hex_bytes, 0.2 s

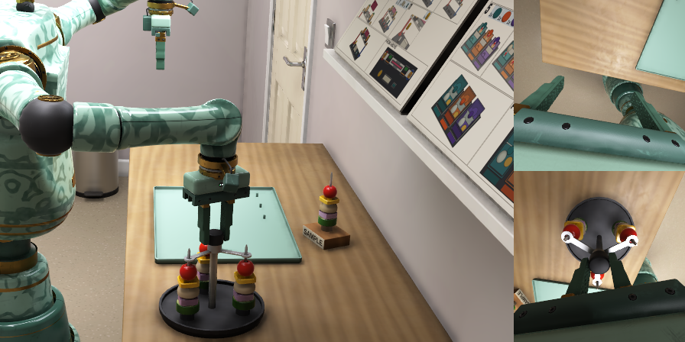R -43 614 1358, 0 100 0, -85 0 -52, 31. L -227 468 2125, 0 100 0, 12 0 -99, 110. Base. Camera 771, 2 34 94, 100 -5 0

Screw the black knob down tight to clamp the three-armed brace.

7FA8028027FC80BD02FFF800800800800800800000800800800
